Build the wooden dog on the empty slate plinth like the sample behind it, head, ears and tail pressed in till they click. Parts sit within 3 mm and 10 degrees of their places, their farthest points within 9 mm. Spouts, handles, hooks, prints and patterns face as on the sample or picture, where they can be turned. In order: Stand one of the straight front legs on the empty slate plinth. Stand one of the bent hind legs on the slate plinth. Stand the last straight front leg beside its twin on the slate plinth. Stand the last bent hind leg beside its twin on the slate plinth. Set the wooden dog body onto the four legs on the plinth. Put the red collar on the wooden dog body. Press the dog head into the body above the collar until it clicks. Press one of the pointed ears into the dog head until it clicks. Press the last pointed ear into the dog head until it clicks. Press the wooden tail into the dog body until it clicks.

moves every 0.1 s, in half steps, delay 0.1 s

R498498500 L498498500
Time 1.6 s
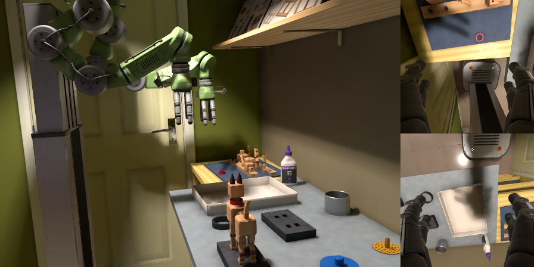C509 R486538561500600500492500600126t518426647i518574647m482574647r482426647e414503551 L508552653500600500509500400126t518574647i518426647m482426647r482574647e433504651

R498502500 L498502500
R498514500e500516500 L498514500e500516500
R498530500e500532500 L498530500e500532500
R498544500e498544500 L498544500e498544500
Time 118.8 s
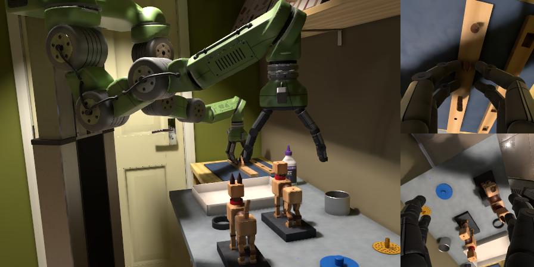C509 R541544435500600500403500523126t518426647i518574647m482574647r482426647e474504466 L542603670500600500591500540020t518519646i518483647m482482647r482520646e490536614

Lt500496500i500506500m500505500r500496500
Lt500496500i500506500m500505500r500496500
Lt500496500i500506500m500505500r500496500
Lt500496500i500501499m500505500r500496500
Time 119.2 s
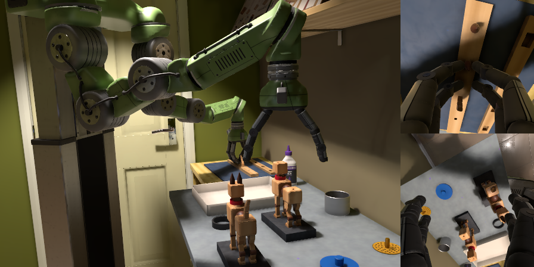C509 R541544435500600500403500523126t518426647i518574647m482574647r482426647e474504466 L542603671500600500591500540010t518514646i518488647m482488647r482515646e490536614

Lt500501500i500500499m500505500r500496500
Lm500505500r500496500
Lr500496500
Lr500496500
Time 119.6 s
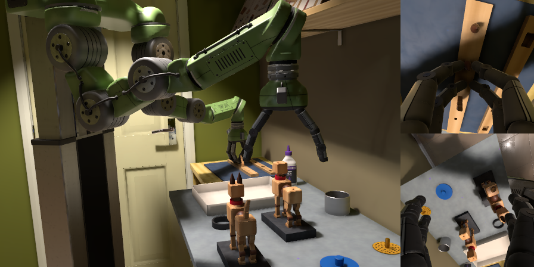C509 R541544435500600500403500523126t518426647i518574647m482574647r482426647e474504466 L542603671500600500591500540010t518514647i518488647m482494647r482511646e490536614

Lr500495500
Lr500497500
Lt500492497i500512495m500512494r500489495
Lt500485493i500522489m500523487r500480488
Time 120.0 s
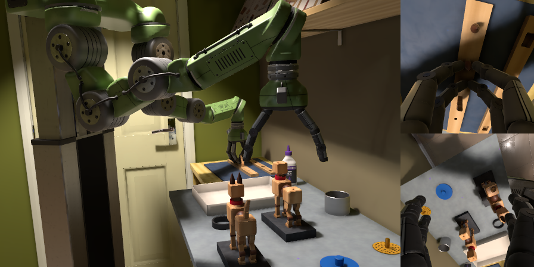C509 R541544435500600500403500523126t518426647i518574647m482574647r482426647e474504466 L542603671500600500591500540010t518515647i518488647m482494647r482508647e490536614

Lt500480490i500528484m500530481r500473483
L498498498m500528482
Lm500528482
L496498497
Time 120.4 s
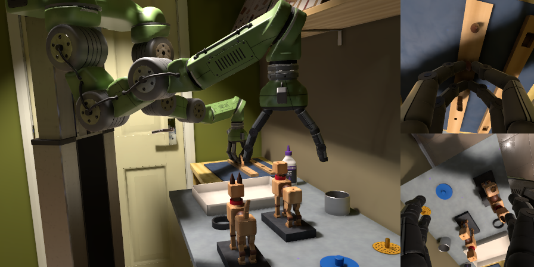C509 R541544435500600500403500523126t518426647i518574647m482574647r482426647e474504466 L542603670500600500591500540005t518512646i518491646m482496646r482506646e490537614

hold
hold
hold
L498482498
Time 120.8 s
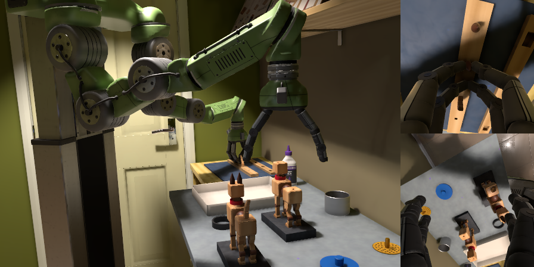C509 R541544435500600500403500523126t518426647i518574647m482574647r482426647e474504466 L542603670500600500591500540005t518512646i518491646m482496646r482506646e490537614

L498460498
L501434494500498500500
L503418484500496500500
L510414467500494500500
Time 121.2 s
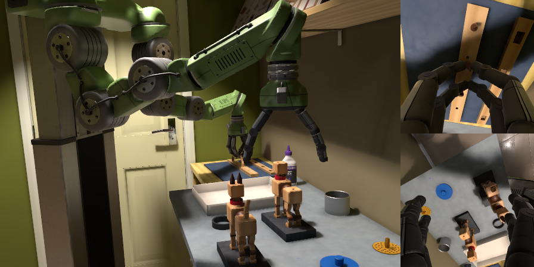C509 R541544435500600500403500523126t518426647i518574647m482574647r482426647e474504466 L543593670500600500591500541005t518512646i518491646m482496646r482506646e489534613

L516424448500492500500
L522444425498486502500
L528464405498482502500
L531476396498480502500
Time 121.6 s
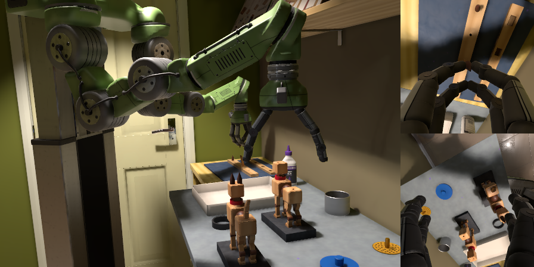C509 R541544435500600500403500523126t518426647i518574647m482574647r482426647e474504466 L547580658500600500588500548005t518512646i518491646m482496646r482506646e489530608

L530480392498478500500
L526480391498476500500
L524480391500474500500
L524482393498472502500
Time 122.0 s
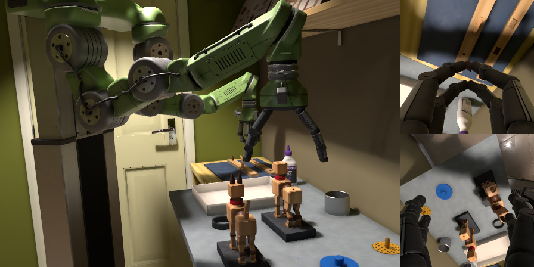C509 R541544435500600500403500523126t518426647i518574647m482574647r482426647e474504466 L553576636500600501579499561005t518512646i518491646m482496646r482506646e488531599

L522482390498472502500
L520482392498470500500
L518480389498470500500
L514482389498470500500
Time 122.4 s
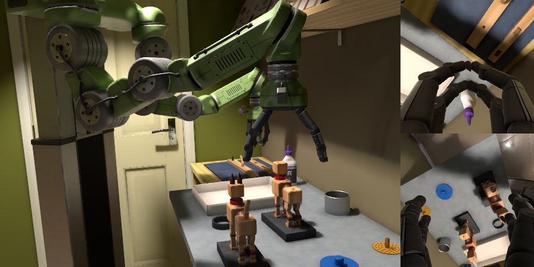C509 R541544435500600500403500523126t518426647i518574647m482574647r482426647e474504466 L558572613500600500564500576005t518512646i518491646m482496646r482506646e487531591

L512482390498470500500
L510482392498468500500
L510480390498468500500
L508480390498468502500e514486470
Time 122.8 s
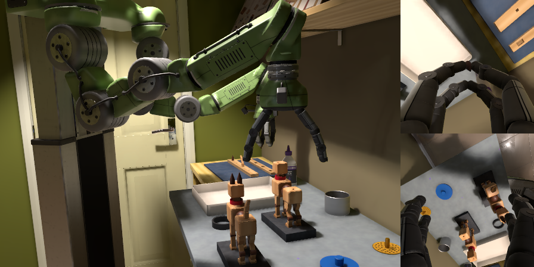C509 R541544435500600500403500523126t518426647i518574647m482574647r482426647e474504466 L561568591500600500546500589005t518512646i518491646m482496646r482506646e488532585

L506482389498468502500e514482470
L504480391498468500500e516486468
Re502504498 L500482390498470500500e514486466
L498480390498470500500e517486464
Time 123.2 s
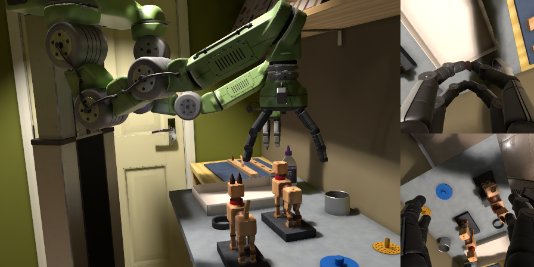C509 R541545435500600500403500523126t518426647i518574647m482574647r482426647e474503466 L562565568500600500525500597005t518512646i518491646m482496646r482506646e490529579

L498480390498470500500
L496482391498472500500
L494480391498472500500
L490480390498474500500
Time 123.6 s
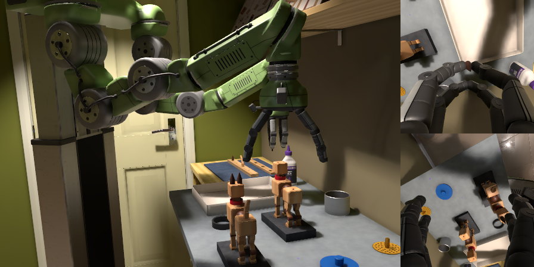C509 R541544434500600500403500523126t518426647i518574647m482574647r482426647e474504466 L562561545500600500504500600005t518512646i518491646m482496646r482506646e494527571

L490480390498476500500
L487482392498478500500
L485484394498478500500
L484490399498482500500
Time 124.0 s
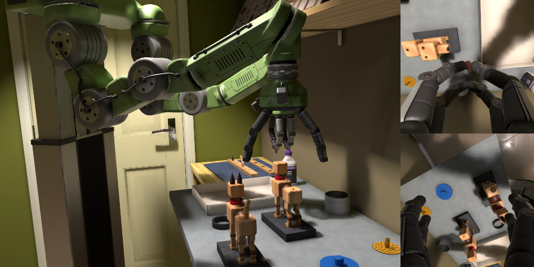C509 R541544434500600500403500523126t518426647i518574647m482574647r482426647e474504466 L560558522500600500487500599005t518512646i518491646m482496646r482506646e498523561

L484494410498486500500
L488502435498490500500
L493510462498492500500
L497510485
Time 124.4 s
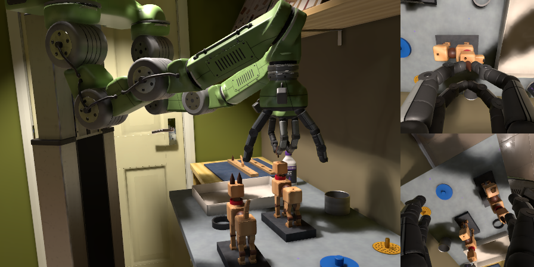C509 R541545434500600500403500523126t518426647i518574647m482574647r482426647e474504466 L557558505499600500477500597005t518512646i518491646m482496646r482506646e501522551

hold
L497498504
hold
hold
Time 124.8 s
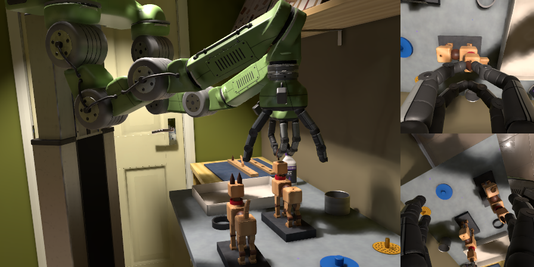C509 R541544434500600500403500523126t518426647i518574647m482574647r482426647e474504466 L557559504499600499476500597005t518512646i518491646m482496646r482506646e501524550

L502500502511500506500
L501502504520500512500
L500500502517500509500
hold
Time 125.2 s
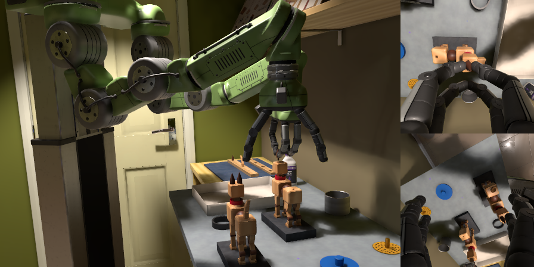C509 R541544434500600500403500523126t518426647i518574647m482574647r482426647e474504466 L557559505494599508476491597005t518512646i518491646m482496646r482506646e503519547

hold
hold
hold
hold
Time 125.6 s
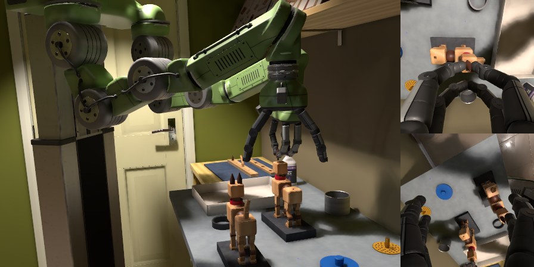C509 R541544434500600500403500523126t518426647i518574647m482574647r482426647e474504466 L557559505494599509476489597005t518512646i518491646m482496646r482506646e503517546

L499500504
hold
hold
L497498504
hold
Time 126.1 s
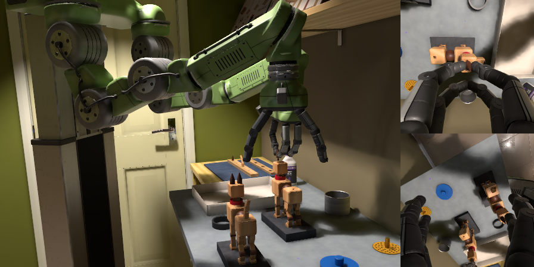C509 R541544434500600500403500523126t518426647i518574647m482574647r482426647e474504466 L557559505494599509476489597005t518512646i518491646m482496646r482506646e503517547

hold
L498500502
L498504502
L498508502e503500496
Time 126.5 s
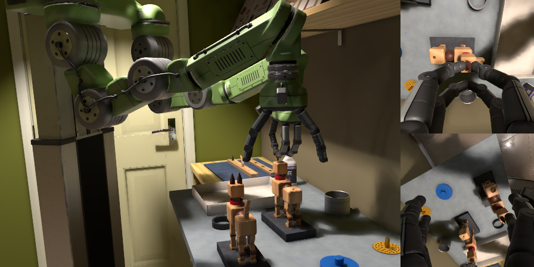C509 R541544434500600500403500523126t518426647i518574647m482574647r482426647e474504466 L557559505494599509476490597005t518512646i518491646m482496646r482506646e503517547

L498508502e503498496
L498510502e502500498
L497510504e502506498
L498510502e502504498
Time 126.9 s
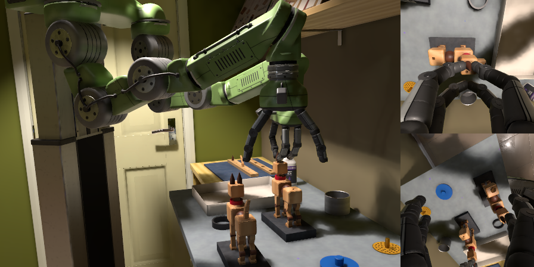C509 R541544434500600500403500523126t518426647i518574647m482574647r482426647e474503466 L557562505494599509476489597005t518512646i518491646m482496646r482506646e503517547

L498510502e503504496
Re504502499 L498508502e502500498
hold
Lt500481491i500526486
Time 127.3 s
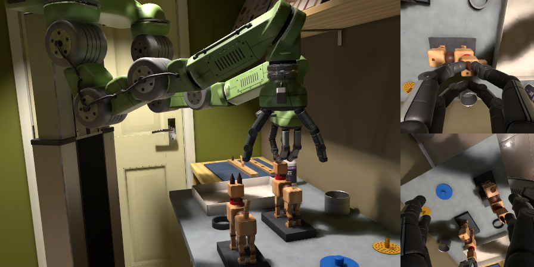C509 R541544434500600500403500523126t518426647i518574647m482574647r482426647e474504466 L557563505494599509477490597005t518512646i518491645m482496646r482506646e503518547

L499506504
hold
L499508504t500473485i500536477m500537472r500464474
L497512504t500471482i500538473m500540468r500462470
L497516504i500539472r500461470
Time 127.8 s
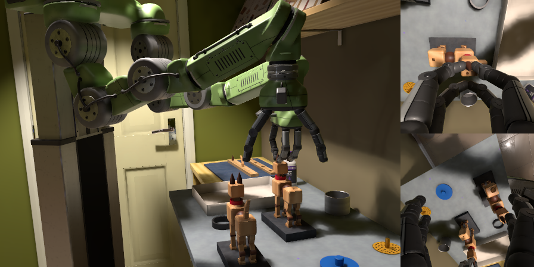C509 R541544434500600500403500523126t518426647i518574647m482574647r482426647e474504466 L557563505494599509477490597005t519512645i518491645m482497646r482506646e503518547

L497520506i500539473
L499520506
Lt500472483i500539472m500540467
L499514506
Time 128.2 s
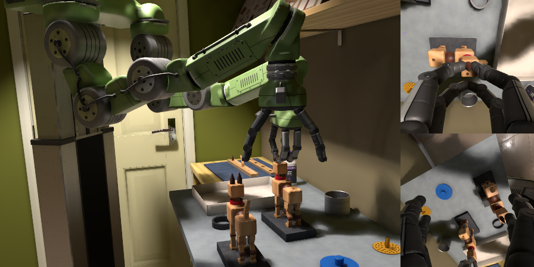C509 R541544434500600500403500523126t518426647i518574647m482574647r482426647e474504466 L557563505494599508476490597004t519512645i518491645m482497646r482506645e503518547

L499506506
L499502504
L497502504
hold
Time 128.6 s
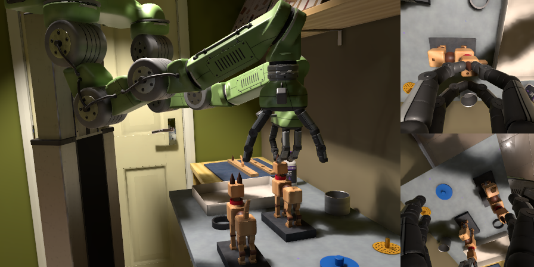C509 R541545434500600500403500523126t518426647i518574647m482574647r482426647e474504466 L557563505493599509476490597004t519512645i518491645m482497646r482506645e503518547

hold
hold
hold
L499500504
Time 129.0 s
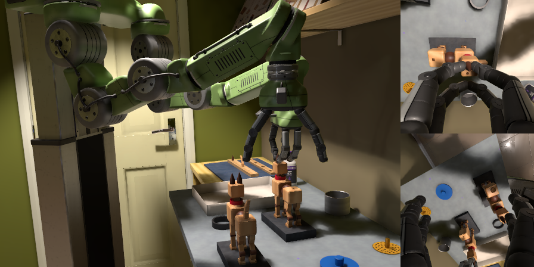C509 R541544434500600500403500523126t518426647i518574647m482574647r482426647e474504466 L557563505494599509476490597004t519512645i518491645m482497646r482506645e503518547

hold
L497500504
Le500478500
hold
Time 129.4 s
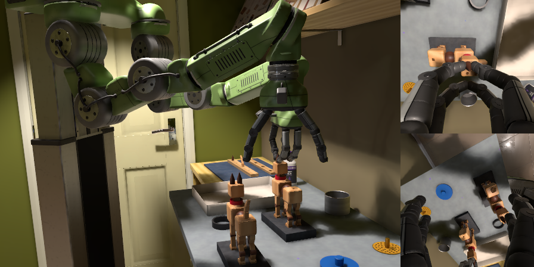C509 R541544434500600500403500523126t518426647i518574647m482574647r482426647e474504466 L557563505494599509476490597004t519512645i518491645m482497646r482506645e503518547

hold
L498498502t500478489i500532481m500532478r500469480
Lt500492497i500512495m500512494r500488495
L500498502t500501500i500500499m500499500r500501500
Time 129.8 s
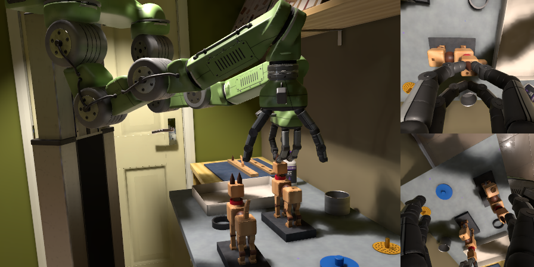C509 R541544434500600500403500523126t518426647i518574647m482574647r482426647e474504466 L557563505494599509476489597005t519512645i518491645m482497646r482506646e502517547

Lt500501500i500499500
Lt500501499i500499499m500499499r500501499
L497496504t500502499i500499499m500499499r500501499
L495486503498502491500t500506500i500494500m500494500r500506500
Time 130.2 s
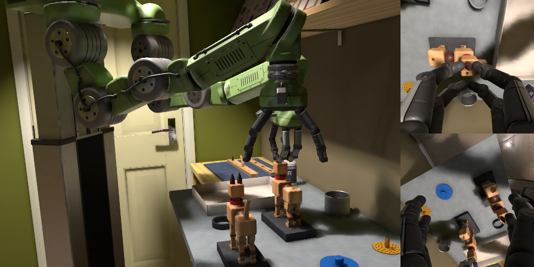C509 R541544434500600500403500523126t518426647i518574647m482574647r482426647e474504466 L557563505494599509476489597010t519514645i518488645m482494646r482509646e503517547

L495472503497504481500t500513501i500486501m500482501r500515501
L495450503496504475500t500515502i500484501m500478501r500519501
L495436503495502473500t500510501i500488501
L493454503495502475500t500503501
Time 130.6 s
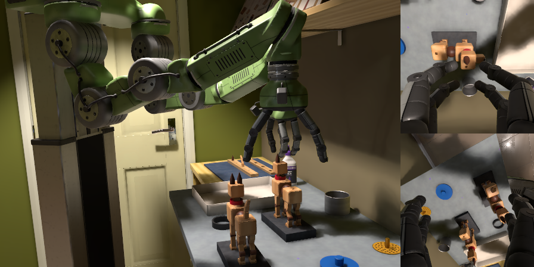C509 R541544434500600500403500523126t518426647i518574647m482574647r482426647e474504466 L557556505507600507477495597037t519528646i518475646m482477647r482524647e498518549

L495484503496502479500t500499500
L498500502498500487500
hold
hold
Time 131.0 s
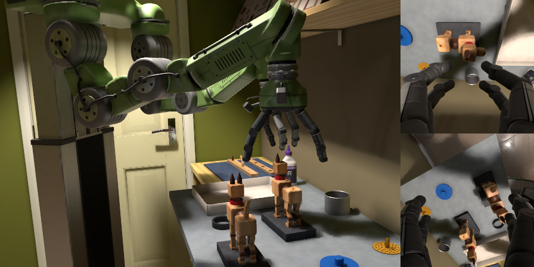C509 R541544434500600500403500523126t518426647i518574647m482574647r482426647e474504466 L557552505520598504478500598041t519529647i518471647m482471647r482529647e493521551

hold
L497512504t500497500i500503500m500503500r500497500
L497524504500500498500t500495500i500505500m500506500r500495500
L497534504t500495500r500495500
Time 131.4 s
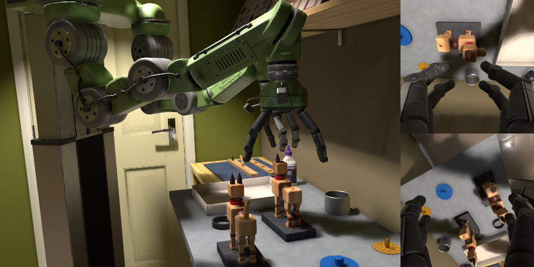C509 R541544434500600500403500523126t518426647i518574647m482574647r482426647e474504466 L557553505520598505478500597038t519527646i518473647m482472647r482528647e493522551

L498534502t500495500i500505500m500506500r500495500
L500528502t500495500i500505500m500506500r500495500
L500516502t500495500i500505500m500506500r500495500
L498506502t500495500i500505500m500506500r500495500
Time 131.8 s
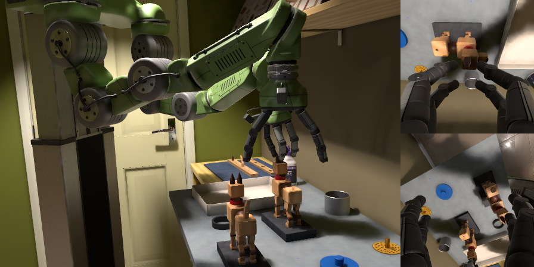C509 R541544434500600500403500523126t518426647i518574647m482574647r482426647e474504466 L557560505520598505478500598026t519520646i518479647m482480647r482521647e492527552

Lt500495500i500505500m500506500r500495500
Lt500495500i500505500m500506500r500495500
Lt500495500i500505500m500506500r500495500
L500498502t500495500i500505500m500506500r500495500
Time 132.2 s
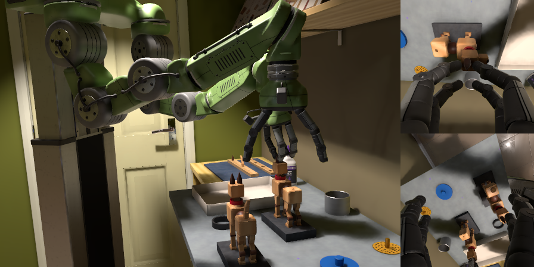C509 R541544434500600500403500523126t518426647i518574647m482574647r482426647e474504466 L557560505520598505478500598014t519514646i518484647m482487647r482516647e492527552

Lt500495500i500505500m500506500r500495500
Lt500495500i500505500m500506499r500495500
Lt500501500i500500499m500505500r500495500
Lr500495500
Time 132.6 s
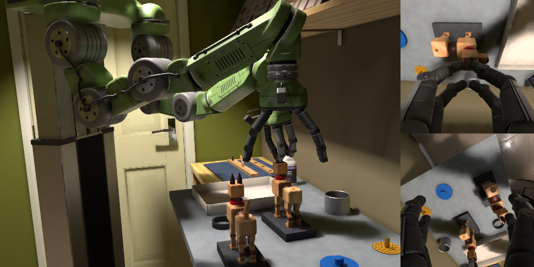C509 R541544434500600500403500523126t518426647i518574647m482574647r482426647e474504466 L557560505520598505478500598007t519510647i518487647m482493647r482510647e492527552

Li500500499m500502500r500495500
Lt500490497i500513496m500511495r500490495
Lt500482492i500523490m500521487r500480488
Lt500478489i500530484m500529481r500473482
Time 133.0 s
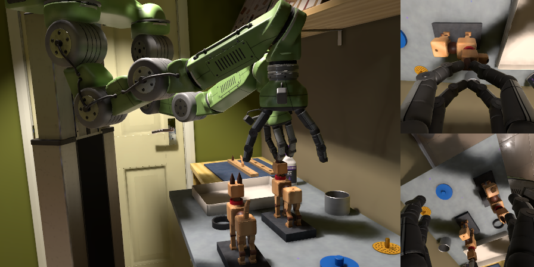C509 R541544434500600500403500523126t518426647i518574647m482574647r482426647e474504466 L557560505520598505478500598005t519510647i518489646m482495647r482507647e492527552

Lm500527482r500474484
Lt500477487i500533480m500531479r500470480
L498502502t500471481i500540471m500538470r500463472
L498504502t500470481i500541470m500539469r500462471
L498506502
L500508502r500462471
L500510502i500542470
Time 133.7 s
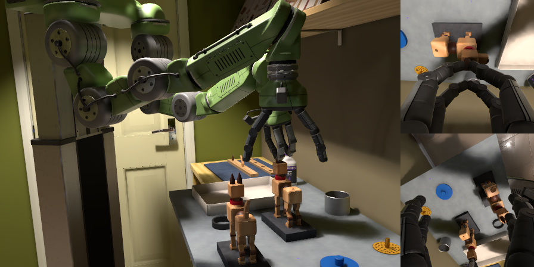C509 R541544434500600500403500523126t518426647i518574647m482574647r482426647e474504466 L557560505520598504478500598002t519508646i518490646m482497646r482506645e492528552

L500514502
L500516502
L500518502
L500520502
L498522502
